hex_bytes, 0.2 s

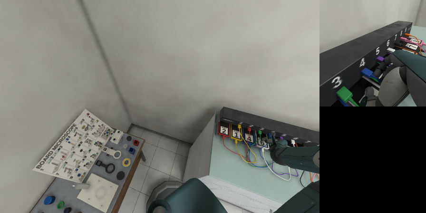R 668 719 266, 2 76 65, 100 1 -4, 14, tips 17 26 106, 17 67 107, 6 44 74. Base. Head 60 55. Camera 785, 0 82 58, 100 0 0

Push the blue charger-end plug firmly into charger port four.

7E57F97B4800800800D7D800800800800800800800800800800800800800800
